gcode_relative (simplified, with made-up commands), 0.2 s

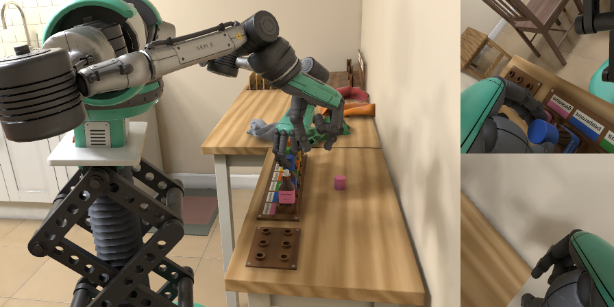R 404 -330 253, 0 1 -100, 100 0 0, 11, tips 15 29 124, 15 65 126, 6 44 74, -10 40 66, -21 39 60. L 414 -41 112, -1 0 -100, 67 74 0, 24, tips 15 -27 125, 23 -65 126, 6 -65 125, -10 -40 63, -21 -39 57. Camera 199 -1050 524, 7 93 -35, 99 -10 -7

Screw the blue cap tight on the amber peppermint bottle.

T1 G91 G1 X0.0 Y0.0 Z0.0 A0.0 B0.0 C0.0 S10.1
T2 G91 G1 X0.6 Y0.1 Z-0.1 A-0.2 B0.1 C-15.7 S9.0
